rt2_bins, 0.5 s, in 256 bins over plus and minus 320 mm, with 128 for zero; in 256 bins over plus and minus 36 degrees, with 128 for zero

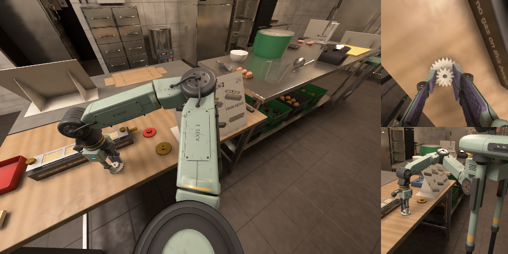R 517 313 31, 0 0 -100, 100 -4 0, 31. Base. Camera 237 -3 529, 70 -3 -71, -4 -100 0

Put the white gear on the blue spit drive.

0 150 128 181 126 128 165 223 128 128 128
